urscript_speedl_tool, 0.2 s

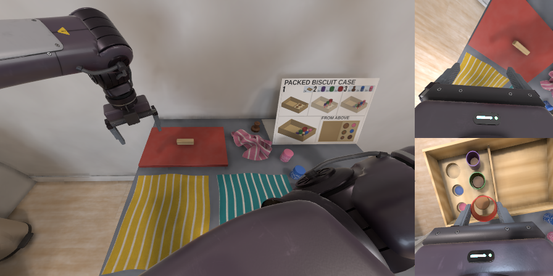R 597 417 166, -3 95 -31, -100 0 9, 57. L -223 337 322, 0 100 0, 87 0 50, 110. Base. Head -30 48. Camera 536, 0 75 67, 100 0 0

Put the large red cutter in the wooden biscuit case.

speedl(in_tool([-0.020, -0.034, 0.110, 0.01, 0.00, -0.03]), a=5) # right
rq_move(129) # right
speedl(in_tool([0.000, 0.000, 0.000, 0.00, 0.00, 0.00]), a=5) # left
rq_move(0) # left
set_base([0.000, 0.000, 0.00])
set_head([0.00, 0.00])
